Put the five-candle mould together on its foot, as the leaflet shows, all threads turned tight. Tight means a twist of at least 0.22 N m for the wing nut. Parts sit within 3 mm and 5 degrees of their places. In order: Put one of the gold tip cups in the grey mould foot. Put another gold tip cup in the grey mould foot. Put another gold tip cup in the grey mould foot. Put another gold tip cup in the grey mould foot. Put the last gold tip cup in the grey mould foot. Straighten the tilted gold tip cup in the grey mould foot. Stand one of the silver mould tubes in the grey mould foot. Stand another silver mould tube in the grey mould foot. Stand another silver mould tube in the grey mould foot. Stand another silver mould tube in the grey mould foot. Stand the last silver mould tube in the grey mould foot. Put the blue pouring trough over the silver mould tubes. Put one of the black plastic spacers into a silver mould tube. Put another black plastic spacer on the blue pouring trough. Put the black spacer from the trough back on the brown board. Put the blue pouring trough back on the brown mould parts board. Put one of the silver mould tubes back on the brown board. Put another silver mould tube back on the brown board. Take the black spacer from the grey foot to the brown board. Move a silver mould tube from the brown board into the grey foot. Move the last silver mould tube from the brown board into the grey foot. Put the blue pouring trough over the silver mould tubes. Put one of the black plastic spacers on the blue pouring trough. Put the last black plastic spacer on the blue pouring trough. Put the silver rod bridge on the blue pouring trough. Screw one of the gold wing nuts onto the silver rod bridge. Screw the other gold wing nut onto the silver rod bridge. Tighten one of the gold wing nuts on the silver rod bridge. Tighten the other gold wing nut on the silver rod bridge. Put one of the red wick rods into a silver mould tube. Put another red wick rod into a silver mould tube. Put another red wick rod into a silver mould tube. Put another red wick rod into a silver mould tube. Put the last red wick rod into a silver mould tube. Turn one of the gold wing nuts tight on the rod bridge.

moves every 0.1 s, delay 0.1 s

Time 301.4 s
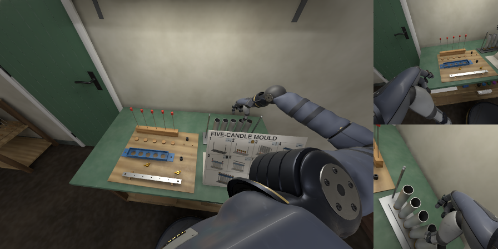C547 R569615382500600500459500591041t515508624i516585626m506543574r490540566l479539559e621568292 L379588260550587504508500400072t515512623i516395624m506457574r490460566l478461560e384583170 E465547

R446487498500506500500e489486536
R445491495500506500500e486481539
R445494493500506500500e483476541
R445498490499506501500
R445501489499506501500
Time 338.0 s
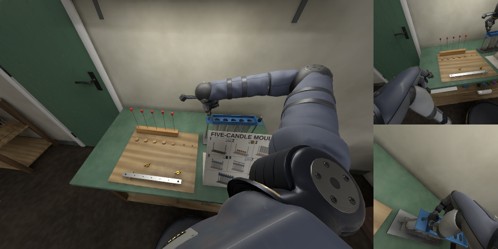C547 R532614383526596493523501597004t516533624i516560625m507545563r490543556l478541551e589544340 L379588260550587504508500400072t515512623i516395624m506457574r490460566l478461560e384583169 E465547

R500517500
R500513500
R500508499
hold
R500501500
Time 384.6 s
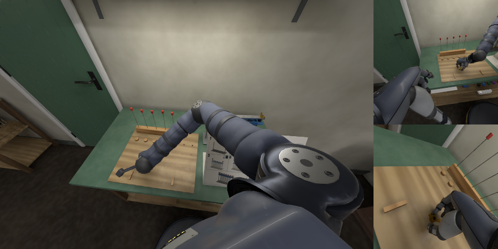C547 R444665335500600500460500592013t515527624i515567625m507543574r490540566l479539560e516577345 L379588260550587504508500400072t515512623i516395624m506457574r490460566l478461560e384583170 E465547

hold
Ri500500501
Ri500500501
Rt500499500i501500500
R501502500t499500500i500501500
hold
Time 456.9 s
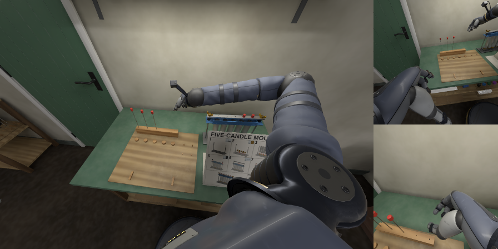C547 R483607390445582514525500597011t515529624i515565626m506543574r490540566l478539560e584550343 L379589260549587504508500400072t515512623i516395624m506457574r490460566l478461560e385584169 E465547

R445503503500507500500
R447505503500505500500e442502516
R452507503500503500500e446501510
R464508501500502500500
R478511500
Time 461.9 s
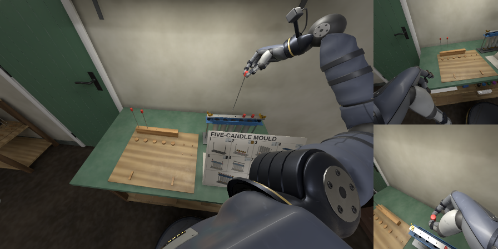C547 R564557382445583493490502600002t515534624i516558625m507545563r490543556l478542551e619562301 L379588260550587504508500400072t515512623i516395624m506457574r490460566l478461560e384583169 E465547

R505517499
R501512500500499499500
R500505500
hold
hold
hold
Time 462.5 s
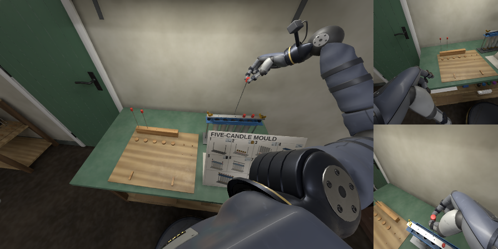C547 R567562382446584492489502599002t515534624i516558625m507545563r490543556l478542551e620564297 L379588260550587504508500400072t515512623i516395624m506457574r490460566l478461560e384583169 E465547

R500488500
R500476500
R499469500e495493516
R499469500e494494517
R500481500498500501500
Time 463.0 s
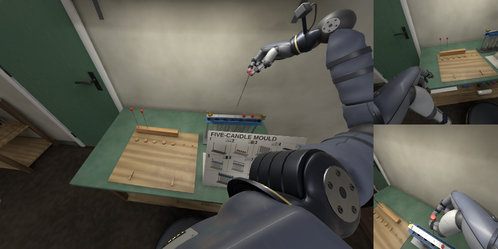C547 R567552382446584492489502599002t515534624i516558625m507545563r490543556l478542551e619562301 L379588260550587504508500400072t515512623i516395624m506457574r490460566l478461560e384583169 E465547

R500497500495501502500
R501516500492501504500
R501529500491501505500
R501530500492501504500
R501523500496500502500t502511496i501490497
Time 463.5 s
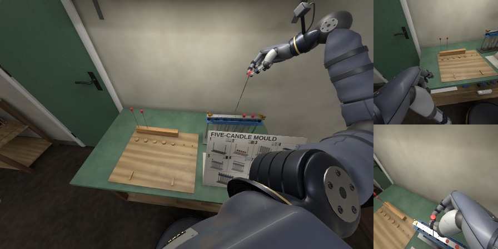C547 R567557381441579484490513599002t515534624i516558625m507545563r490543556l478542551e619561302 L379588260550587504508500400072t515512623i516395624m506457574r490460566l478461560e384583169 E465547

R500513500
hold
R500500500
hold
hold
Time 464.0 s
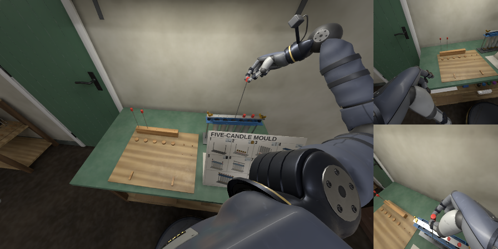C547 R567562381440578482490515598002t516535623i516559625m507545563r490543556l478542551e620562300 L379589260550587504508500400072t515512623i516395624m506457574r490460566l478461560e385583169 E465547

hold
R500498500497499502500
R500496501494497503500
R500495502491495505500
R500494502489493507500
R500494501488492507500
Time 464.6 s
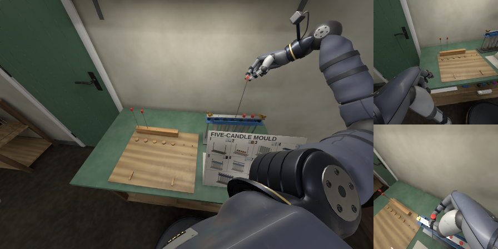C547 R567560381437573474485522596002t516535623i516559625m507545563r490543556l478542551e618560304 L379588260550587504508500400072t515512623i516395624m506457574r490460566l478461560e385583169 E465547

R500494501488493507500
R500496501490494505500
R500498501493496503500t501509497
R500505501496498502500
R501511500
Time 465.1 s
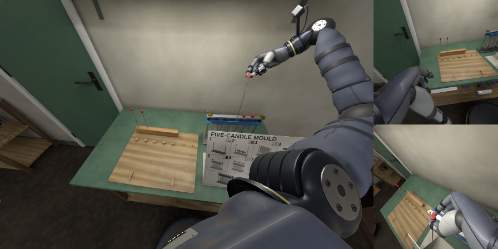C547 R567557381434559454471537588002t516535623i516559625m507545563r490543556l478542551e615556311 L379589260550587504508500400072t515512623i516395624m506457574r490460566l478461560e385583169 E465547

R501509499
hold
R500500500500499500500
hold
hold
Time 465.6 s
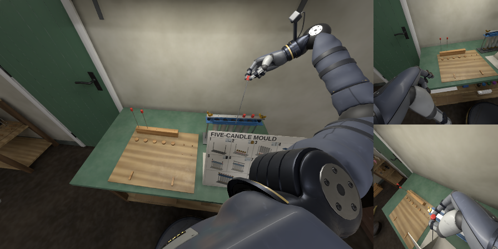C547 R567560381434558452470538588002t516535624i516559625m507545563r490543556l478542551e615556310 L379588260550587504508500400072t515512623i516395624m506457574r490460566l478461560e384583169 E465547

hold
R500499499503500500500
R500497499507501499500
R500495499511501498500
R499495498514501498500e504510491
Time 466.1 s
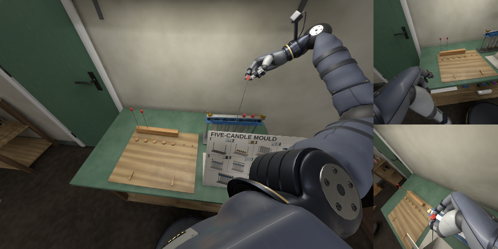C547 R567560381435561455470534589002t516535624i516559625m507545563r490543556l478542551e616556309 L379588260550587504508500400072t515512623i516395624m506457574r490460566l478461560e384583169 E465547

R499496498513500498500
R500497499510500499500
R500499500508500499500t500510497i502489496
R500501499507501499500
R500507499505500499500
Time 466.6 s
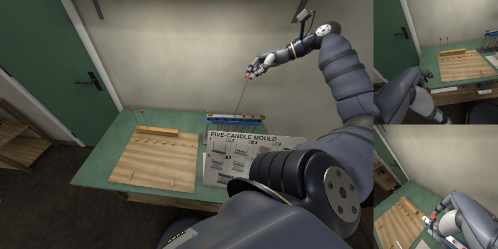C547 R567559381437571469471516595002t516535624i516559625m507545563r490543556l478542551e618560305 L379588260550587504508500400072t515512623i516395624m506457574r490460566l478461560e384583169 E465547

R500511499504500500500
R500509500502500500500
hold
R500500500
hold
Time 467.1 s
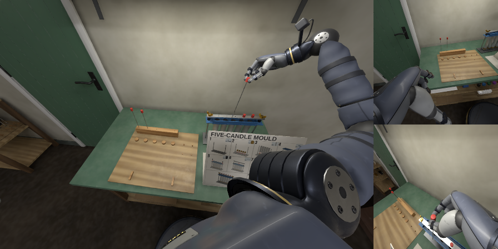C547 R567562381437573473472510595002t515535624i516558625m507545563r490543556l478542551e619562302 L379588260550587504508500400072t515512623i516395624m506457574r490460566l478461560e384583169 E465547

hold
R505500500
R509502501
R509503501
R507502500
R504502500
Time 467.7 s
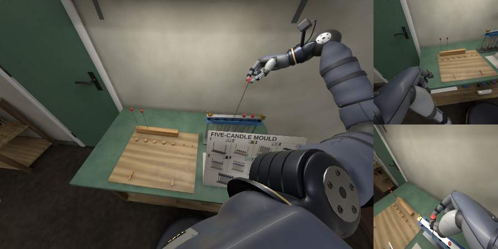C547 R569563381437573474472510595002t515535624i516558625m507545563r490543556l478542551e619562301 L379588260550587504508500400072t515512623i516395624m506457574r490460566l478461560e384583169 E465547

R502502500
R500503500
R500504500
R500505500
R500505500
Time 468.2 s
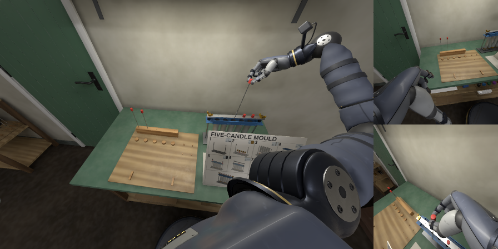C547 R571564381437573473472510595002t515535624i516558625m507545563r490543556l478542551e619563301 L379588260550587504508500400072t515512623i516395624m506457574r490460566l478461560e385583169 E465547

hold
hold
hold
R500495500
R500491500
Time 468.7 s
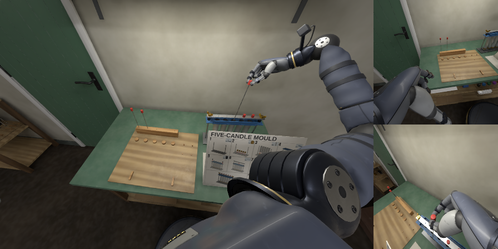C547 R571566381437573473472510595002t515535624i516558625m507545563r490543556l478542551e619563300 L379588260550587504508500400072t515512623i516395624m506457574r490460566l478461560e384583169 E465547

R498492499502500498500
R497496499503500497500
R496498499505500496500
R494498498507500495500
R494498498507500495500
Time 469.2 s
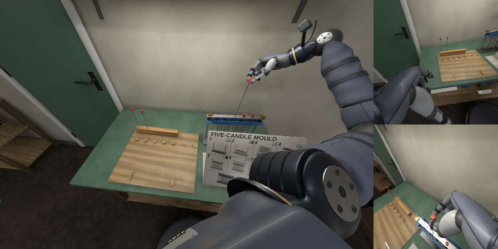C547 R570563381440576477472507596002t515535624i516558625m507545563r490543556l478542551e619562301 L379588260550587504508500400072t515512623i516395624m506457574r490460566l478461560e384583169 E465547

R494498499506500496500
R495499499505500497500
R497499499504500497500e499504501
hold
R500500500
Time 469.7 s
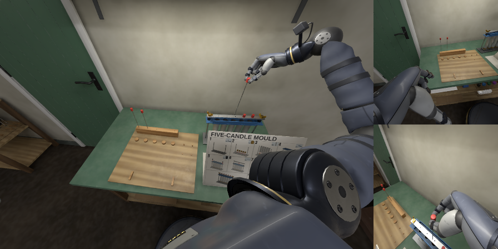C547 R567562381446583485472499596002t515535624i516558625m507545563r490543556l478542551e620564299 L379588260550587504508500400072t515512623i516395624m506457574r490460566l478461560e385583169 E465547

hold
hold
hold
R502501500
R505502500
R505502499
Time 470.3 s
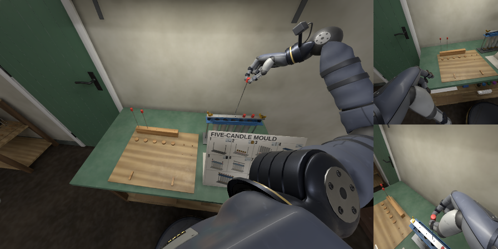C547 R567562381446583485472499596002t515535624i516558625m507545563r490543556l478542551e620564299 L379588260550587504508500400072t515512623i516395624m506457574r490460566l478461560e385583169 E465547

R503502499
R502502500
R501502500
R500502500
R500503500
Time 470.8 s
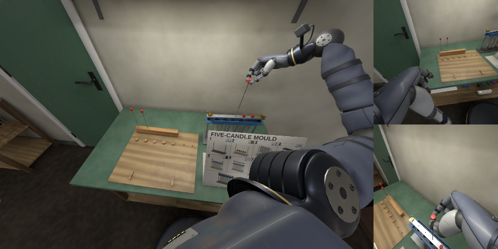C547 R569564381446583485472499596002t515535624i516558625m507545563r490543556l478542551e620565298 L379588260550587504508500400072t515512623i516395624m506457574r490460566l478461560e384583169 E465547

R500505500
R500505500
R500503500
R500501500
hold
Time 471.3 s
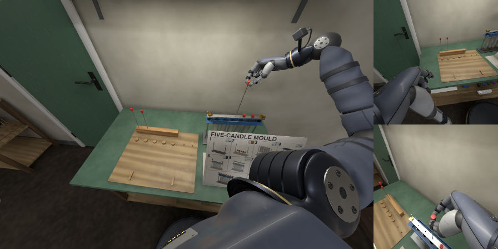C547 R569566381446583485472499596002t515535624i516558625m507545563r490543556l478542551e620565297 L379588260550587504508500400072t515512623i516395624m506457574r490460566l478461560e384583169 E465547

hold
hold
hold
hold
hold
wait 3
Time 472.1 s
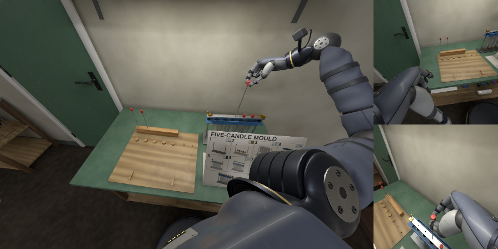C547 R569566381446583485472499596002t515535624i516558625m507545563r490543556l478542551e620565297 L379588260550587504508500400072t515512623i516395624m506457574r490460566l478461560e384583169 E465547

hold
R500509500
R500519500
R500531500t502510497
R500538500
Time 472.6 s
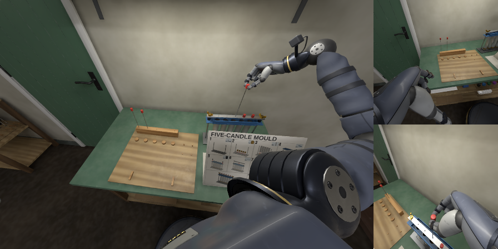C547 R569571381446583485472499596002t515535624i516558625m507545563r490543556l478542551e620566296 L379588260550587504508500400072t515512623i516395624m506457574r490460566l478461560e385583169 E465547

R500543500e501511488
R500544500e500512490
R500544500
R500544500
R500544500
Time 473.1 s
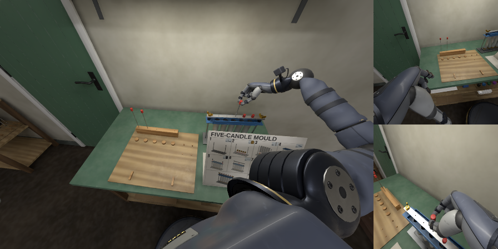C547 R569594381446583485472499596002t516534624i516558625m507545563r490543556l478542551e621570290 L379588260550587504508500400072t515512623i516395624m506457574r490460566l478461560e384583169 E465547

R500541500e499509495
R500533500
R500524500
R500515499
R500508499
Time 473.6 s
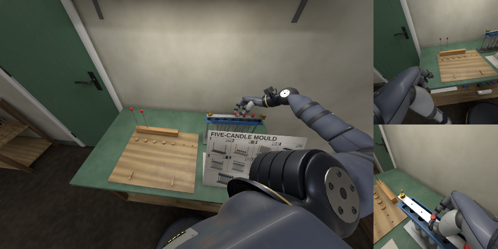C547 R569612381446583485472499596002t516534624i516558625m507545563r490543556l478542551e621573288 L379588260550587504508500400072t515512623i516395624m506457574r490460566l478461560e384583169 E465547

R500503500
hold
hold
R500500500
hold
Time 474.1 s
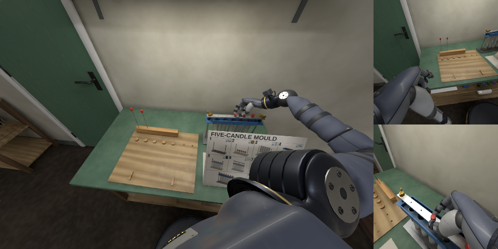C547 R569613381446583485472499596002t516534624i516558625m507545563r490543556l478542551e620574288 L379588260550587504508500400072t515512623i516395624m506457574r490460566l478461560e384583169 E465547

hold
Rt500508498i501492497
Rt500503499i500497499
Rt500499500i500501500
Rt500498500i500502500
Rt500497500i500503500
Ri500503500
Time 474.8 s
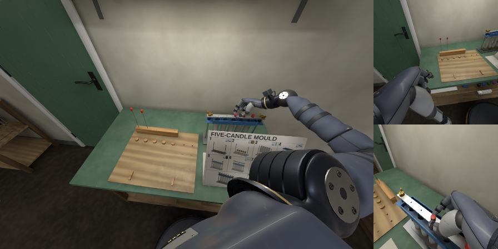C547 R569613381446583485472499596005t515533624i516560625m507545563r490543556l478542551e621574288 L379588260550587504508500400072t515512623i516395624m506457574r490460566l478461560e384583169 E465547

Ri500503500m500500501
Rt500499500m500500502r500499502l500500503
R500499500t500499500i499502500m500499507r500498506l501498505
R500492500t500498500m500499505r500498504l500499503
R498485500m500499507r500498506l501498505
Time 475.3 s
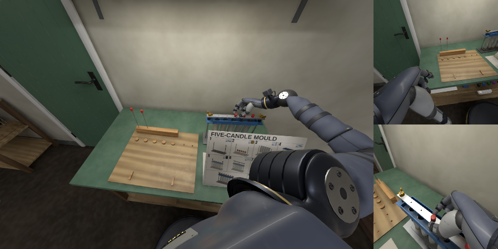C547 R569613381446583485472499596009t515530624i516564625m507544565r490542558l478541554e621574288 L379588260550587504508500400072t515512623i516395624m506457574r490460566l478461560e384583169 E465547

R489483501500501500500m499500505r500499505
R477484502500503500500m499500505
R463488503500504500500l500500502e499492511
R452492505500505501500m500500502r500500501e498489517
R447495506500505501500r500500501e496486524
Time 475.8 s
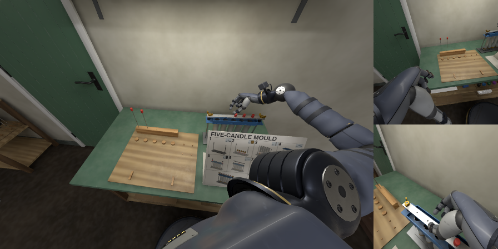C547 R560606382446583487476499597010t515529624i515565625m506543573r490540565l479539559e621570291 L379588260550587504508500400072t515512623i516395624m506457574r490460566l478461560e384583169 E465547

R446498505500505500500
R446500505500506500500
R447501505500506501500
R447501505500505501500
R447502505500505501500
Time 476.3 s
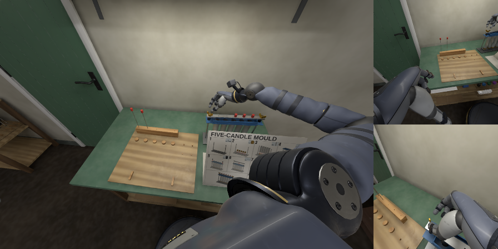C547 R531605386445583493485499599010t515529624i515565625m506543574r490540566l478539560e617560307 L379588260550587504508500400072t515512623i516395624m506457574r490460566l478461560e384583169 E465547

R447503505500506501500
R447504506499506501500
R447504505499506501500e462482544
R447503505500506500500
R447503505500506500500
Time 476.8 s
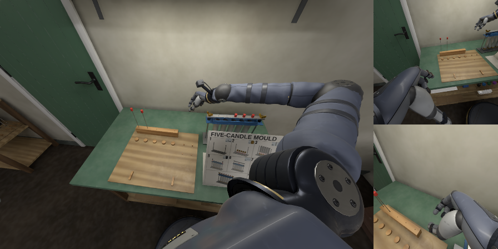C547 R503607389443582497495500600010t515529624i515565625m506543574r490540566l478539560e601549330 L379588260549587504508500400072t515512623i516395624m506457574r490460566l478461560e384583169 E465547

R447501505500506501500
R447502504500506501500
R447501504500506500500e446494526
R447501504500506500500
R446500504500505500500
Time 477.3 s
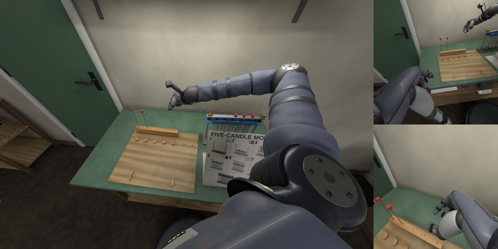C547 R474608392443582503505500600010t515529624i515565625m506543574r490540566l478539560e575545347 L379588260550587504508500400072t515512623i516395624m506457574r490460566l478461560e384583169 E465547

R447500503500505500500
R448500503500505501500e443501509
R451502502500505501500e445502505
R456504501500505500500e452503501
R468507501
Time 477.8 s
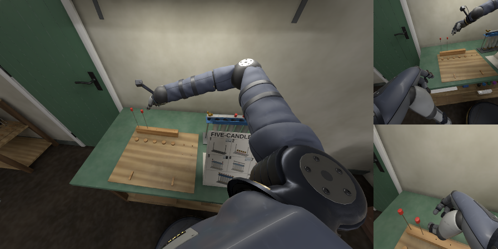C547 R446609394443582508514501599010t515529624i515565625m506543574r490540566l478539560e546545354 L379588260549587504508500400072t515512623i516395624m506457574r490460566l478461560e385583169 E465547

R480510501
R492517501
R499520500
R501514500
hold
